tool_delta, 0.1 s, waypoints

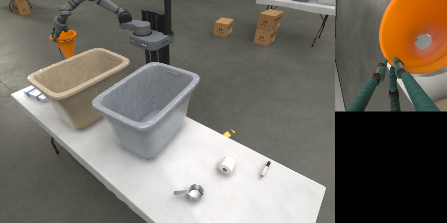R -957 678 1786, -63 75 22, 64 33 69, 23. Base. Camera 1898, -1 64 77, 100 2 0

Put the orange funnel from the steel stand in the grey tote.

R521488472500500500478 B500499500
